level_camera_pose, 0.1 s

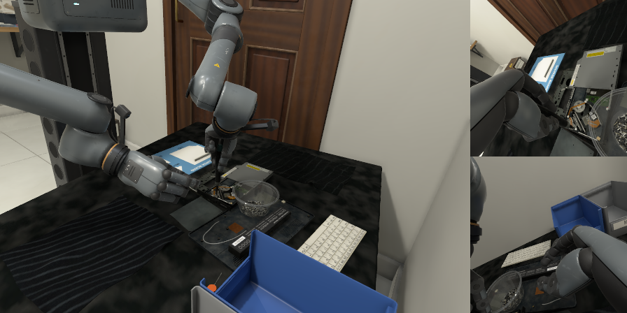R -75 318 516, 72 49 48, 55 0 -83, 8, tips 17 29 123, 25 64 125, 6 44 75, -13 40 67. L -14 340 651, -8 100 2, 27 5 -96, 7, tips 16 -34 123, 24 -57 124, 6 -59 124, -14 -43 56. Base. Camera 960, 3 44 90, 100 -7 0
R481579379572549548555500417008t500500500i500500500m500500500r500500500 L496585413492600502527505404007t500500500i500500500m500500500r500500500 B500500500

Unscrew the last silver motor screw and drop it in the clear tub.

Rt499500500 L496585413492600502527505404000t505465483i499518492m500521488
